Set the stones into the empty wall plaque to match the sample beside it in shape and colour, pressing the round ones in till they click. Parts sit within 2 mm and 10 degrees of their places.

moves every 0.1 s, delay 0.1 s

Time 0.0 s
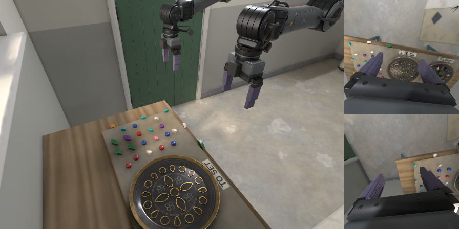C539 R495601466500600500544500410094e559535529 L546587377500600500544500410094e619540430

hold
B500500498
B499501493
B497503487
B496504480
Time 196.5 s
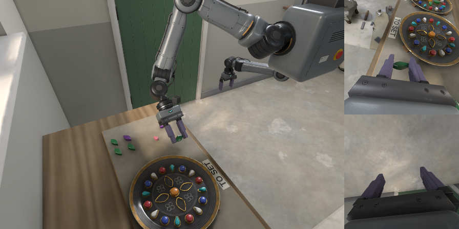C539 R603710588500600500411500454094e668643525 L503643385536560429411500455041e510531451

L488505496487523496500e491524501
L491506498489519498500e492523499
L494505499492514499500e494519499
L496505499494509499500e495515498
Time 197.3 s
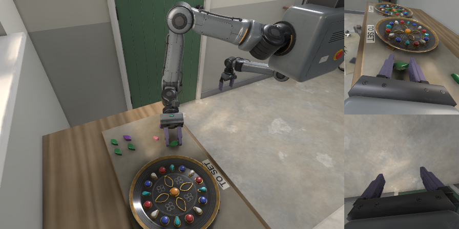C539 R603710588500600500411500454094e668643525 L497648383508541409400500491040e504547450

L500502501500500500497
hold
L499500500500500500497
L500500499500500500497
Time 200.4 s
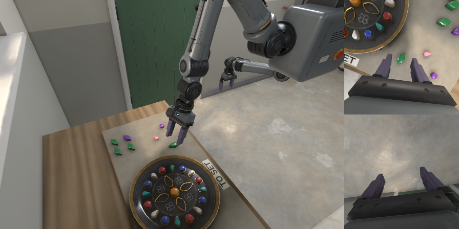C539 R604710588500600500411500454094e668642525 L497643387476595480436500577050e531506421

L500505501510519486500
L500504501508517487500
L500504500505514489500
L500503500503510492500
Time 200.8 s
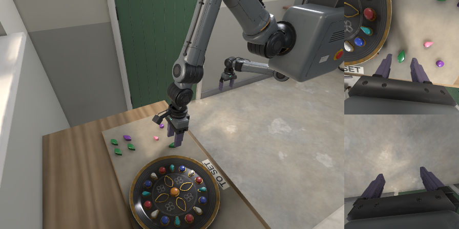C539 R604710588500600500411500454094e668642525 L497645387493600497460500592050e529509418

L500502501502507494500
L500501500
hold
L500500499500500500500
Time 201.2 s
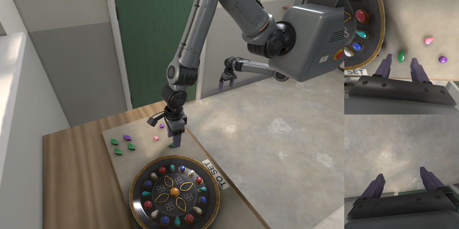C539 R603710588500600500411500454094e668642525 L497646387500600500468500595050e527511418

hold
L500501500
L499507500500499500500
L498513499500498500500
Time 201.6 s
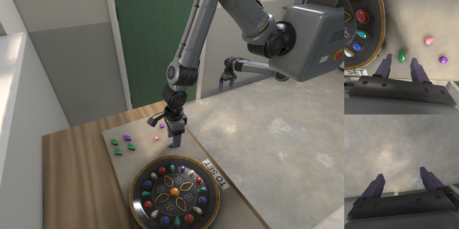C539 R604710588500600500411500454094e668642525 L497646387500600500468500595050e527511418

L498513499
L500509500
L500505500
hold
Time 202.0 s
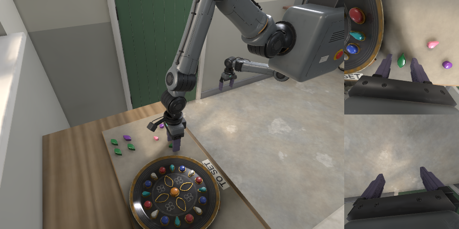C539 R604710588500600500411500454094e668642525 L497651387500600500466500594050e524515416

hold
hold
L500499500500500500469
hold
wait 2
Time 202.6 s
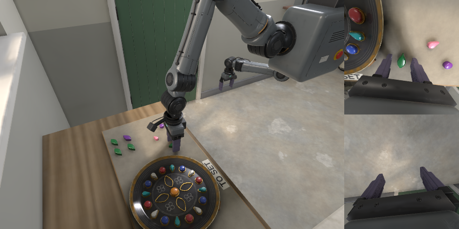C539 R604710588500600500411500454094e668642525 L496651387500600500466500594047e524515416

hold
hold
L500497500
L500490500500500500497
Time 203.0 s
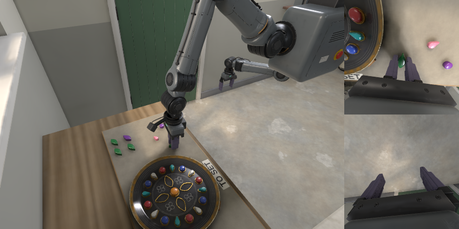C539 R604710588500600500411500454094e668642525 L496651387500600500466500594022e524515416

L499483495
L498479487500499500500
L496482476500498500500
L493488464500497500500
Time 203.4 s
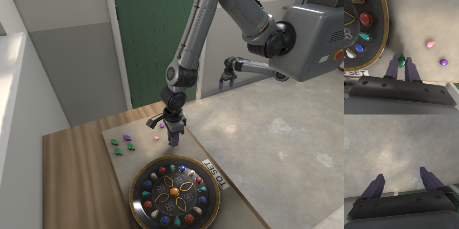C539 R604710588500600500411500454094e668642525 L496646385500600500466500594022e527511417

L491494456
L491497451500498500500
L491500450500497500500
L491501449500497500500
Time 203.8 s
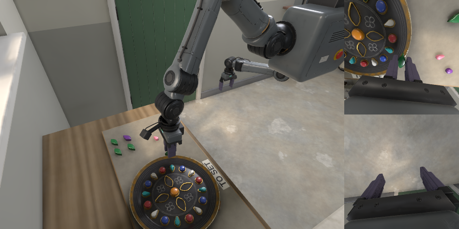C539 R603710588500600500411500454094e668642525 L493641366500600500462500593022e527515409

L491501450500497500500
L491501452
L492503456500498501500
L493507463499497501500
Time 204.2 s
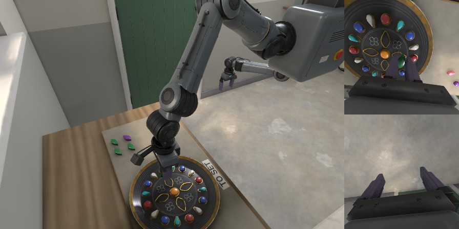C539 R604710588500600500411500454094e668642525 L489642344500600501459499591022e527526397

L495510473499498500500
L497510483
L498508491
hold
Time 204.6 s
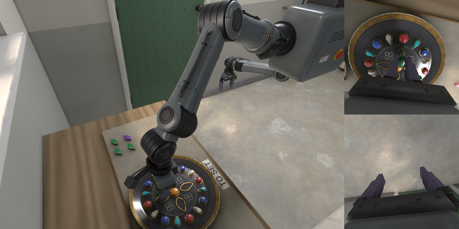C539 R604710588500600500411500454094e668642525 L486645331500600501456500590022e528535389

hold
hold
L500505500500499500490
L500510500500499500490
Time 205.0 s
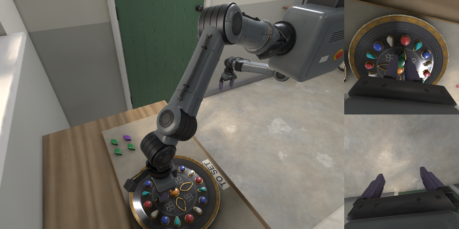C539 R604710588500600500411500454094e668642525 L486646331500600500456500590022e528536388

L500510501500500500490
L500508500
L500506499
L500506500
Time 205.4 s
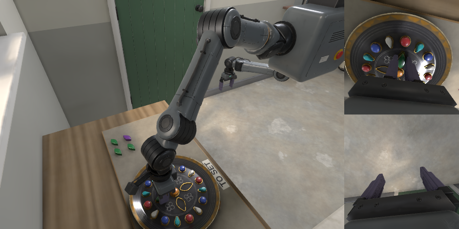C539 R604710588500600500411500454094e668642525 L486650331500600500456500590022e527539387

L500503500
L500502500
hold
hold
L500500500
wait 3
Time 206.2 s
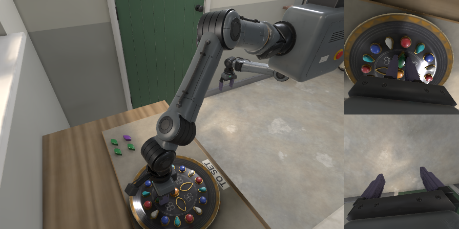C539 R604710588500600500411500454094e668642525 L486651330500600500456500590022e527540387

L500500500500500500510
hold
hold
hold
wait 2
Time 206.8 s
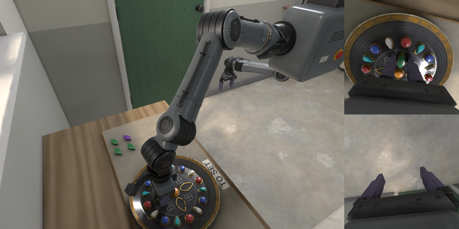C539 R604710588500600500411500454094e668642525 L486651330500600500456500590032e527540387

L500498500
L500492500
L498486503500502500500
L492483510500507500500
L485484518500512500500
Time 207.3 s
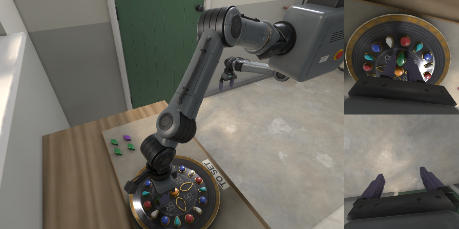C539 R604710588500600500411500454094e668642525 L486649331500600500456500590032e527537388

L478489528500515500500
L472494534500518500500
L469498537501520500500
L469500539501520500500
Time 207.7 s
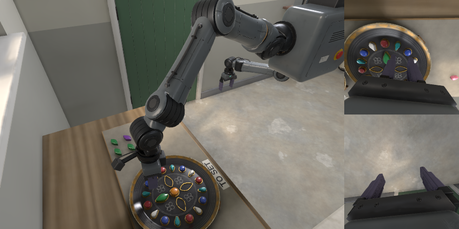C539 R604710588500600500411500454094e668642525 L477642342500600500478500598032e523533396

L468500539500520500500
L468500539500520500500
L468500539500520500500
L468500539500520500500
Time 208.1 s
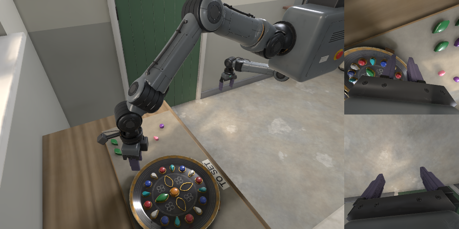C539 R604710588500600500411500454094e668642525 L463642359500600500509500600032e517534405

L468500539500520500500
L468500538500520500500
L469500537500520501500
L471501535500518501500
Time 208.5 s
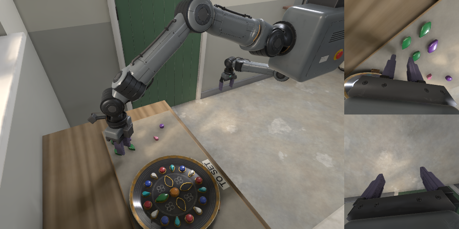C539 R604710588500600500411500454094e668642525 L448642376500600500539500592032e512537414

L475504530500516500500
L481506524501513500500
L487507516501509500500
L492507509500505500500
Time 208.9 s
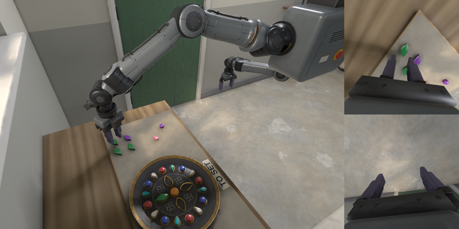C539 R603710588500600500411500454094e668642525 L438643389500600500559500581032e508542419

hold
hold
hold
L500507500
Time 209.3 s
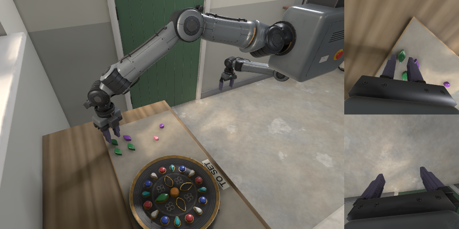C539 R604710588500600500411500454094e668642525 L435646392500600500564500577032e507545420

L500514500
L500515500
L500510500
hold
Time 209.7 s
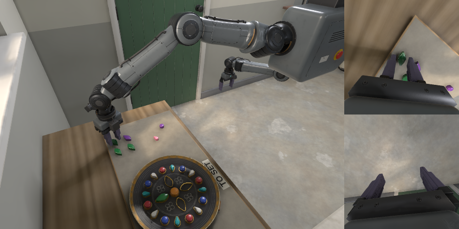C539 R604710588500600500411500454094e668642525 L435650392500600500564500577032e507548419

L500501500
hold
hold
L500500500500499500488
hold
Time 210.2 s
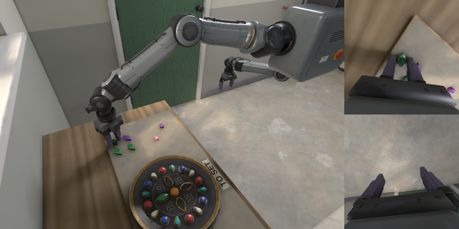C539 R604710588500600500411500454094e668642525 L435651392500600500564500577032e506548419

hold
hold
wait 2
L500496500500500500497
L500489500
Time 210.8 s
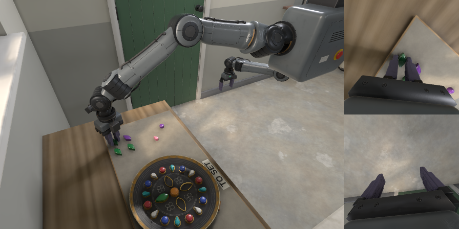C539 R604710588500600500411500454094e668642525 L435651392500600500563500578022e506548419

L503483496500501500500
L509480490500503500500
L518482482500505500500
L527488474500506500500
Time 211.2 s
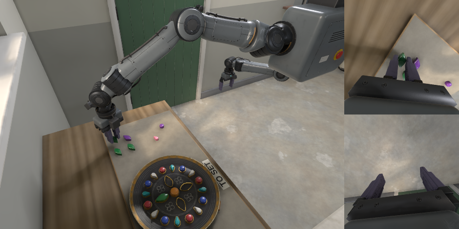C539 R603710588500600500411500454094e668642525 L437645390500600500565500576022e508543419

L533494467500506500500
L536498464500506500500
L537500463500506500500
L537500463500506499500e504497492
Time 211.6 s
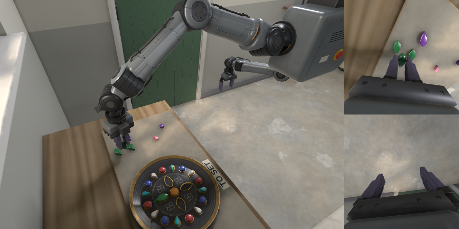C539 R604710588500600500411500454094e668642525 L449641379499600500571501571022e511535417

L537500463500507499500e502502491
L537501462500507500500
L537501462500506500500
L537500463500506499500
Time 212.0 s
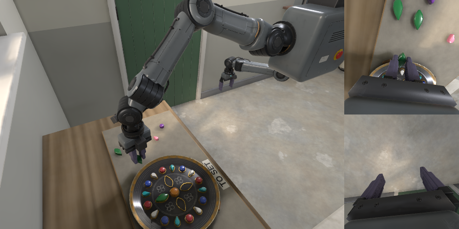C539 R603710588500600500411500454094e668642525 L465641362499600500577500563022e513535413

L537500463500507499500
L537500463500507500500
L536501463500506500500
L536501464500506500500
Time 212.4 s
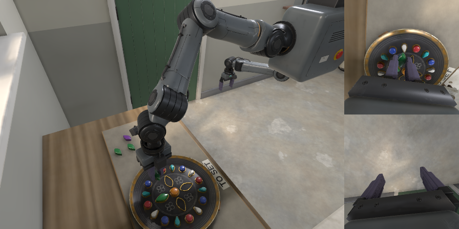C539 R603710588500600500411500454094e668642525 L484641344500600500584500554022e515538406

L530503470500505500500
L520504478500504500500e511501482
L514504484500503500500e522482479
L513505487500502500500e526478478
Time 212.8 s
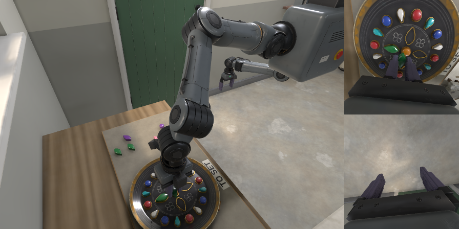C539 R604710588500600500411500454094e668642525 L496643331499600500588500547022e519542397

L512507489500502499500e520487483
L509508492e514494487
L504506497e508497493
hold
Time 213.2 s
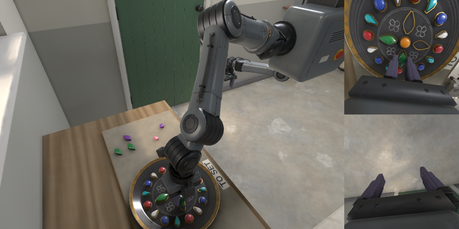C539 R604710588500600500411500454094e668642525 L501645326500600501589500545022e528536388

L500500500
hold
L500500500500501500490
L500505500500500500490
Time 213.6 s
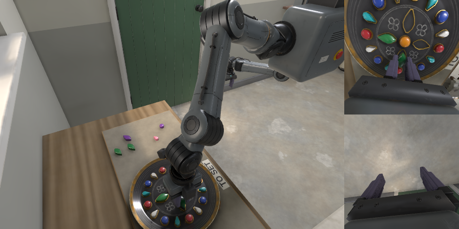C539 R603710588500600500411500454094e668643525 L502646326500600500589500545022e529535388

L499509500500500500490e502503496
L499510500e503503495
L500507500e502502496
L500507500e502502497
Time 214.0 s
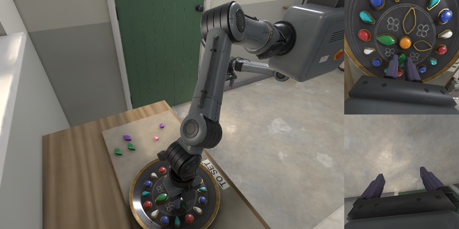C539 R604710588500600500411500454094e668642525 L501649326500600501590500544022e529537386

L500506500e502502497
L500502500e503499498
L500501500e503498498
hold
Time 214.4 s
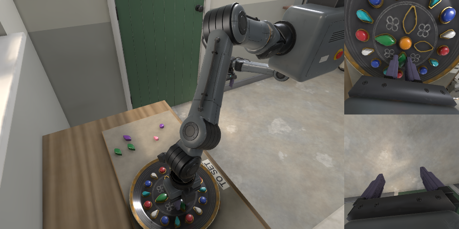C539 R603710588500600500411500454094e668642525 L502651326500600501590500544022e530537385

hold
hold
L500500500
hold
hold
hold
L500500500500500500510
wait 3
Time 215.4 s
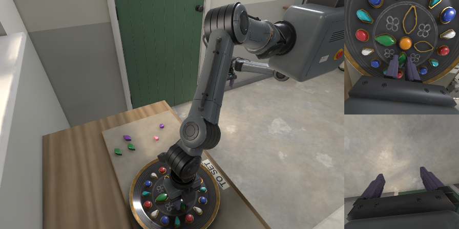C539 R604710588500600500411500454094e668642525 L502651326500600500590500544022e531536385

hold
hold
L500497500
L500491500e505491500
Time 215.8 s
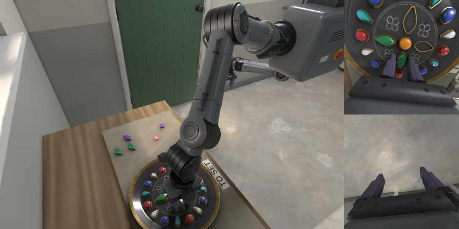C539 R604710588500600500411500454094e668642525 L502651326500600500590500544032e531536385

L497486502500499500500e507486502
L490484508500497500500
L482485516500496500500
L473489524500495500500
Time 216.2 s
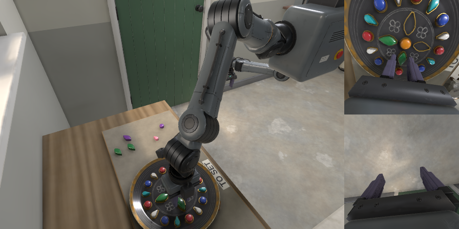C539 R604710588500600500411500454094e668642525 L500646327500600500589500546032e532532386

L467495530500494500500
L464499533500493500500
L463500533500493500500
L463500533500493500500
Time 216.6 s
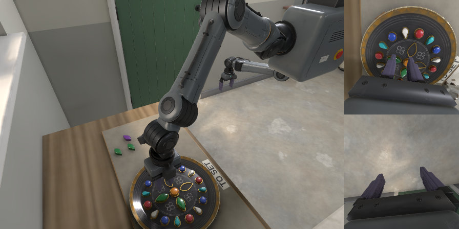C539 R603710588500600500411500454094e668642525 L486642339500600500584500554032e528528393

L463500533500493500500
L463500534500493500500
L462500534500493500500
L462499533500493500500
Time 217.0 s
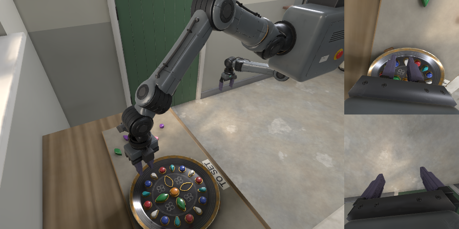C539 R604710588500600500411500454094e668642525 L470642354500600500578500563032e523530399

L463500533500493501500
L464500533500493501500
L466502530500493500500
L471504526500494500500
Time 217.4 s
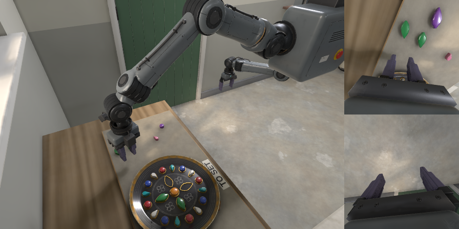C539 R604710588500600500411500454094e668642525 L453642369500600500571500571032e517534404

L477506521500496500500
L485507514500497500500
L492507507
L496504503
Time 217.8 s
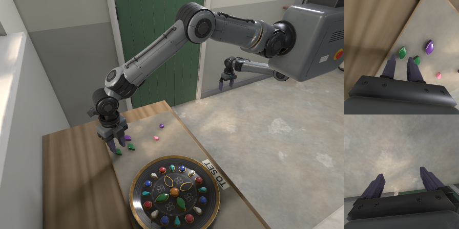C539 R603710588500600500411500454094e668642525 L443645378500600500565500576032e513541408

hold
L500500500
hold
L500503500
L500509501
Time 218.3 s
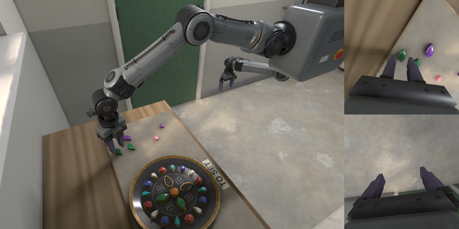C539 R604710588500600500411500454094e668642525 L442646379500600500565500576032e512542408

L500514501
L500513500
L500508500
hold
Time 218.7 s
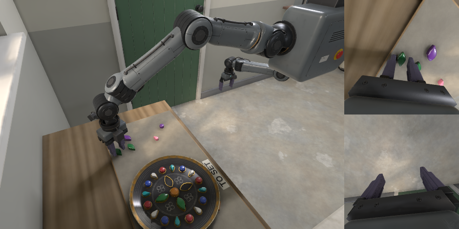C539 R604710588500600500411500454094e668642525 L442650379500600500565500576032e511545408

L500501500
hold
hold
L500500500500500500488
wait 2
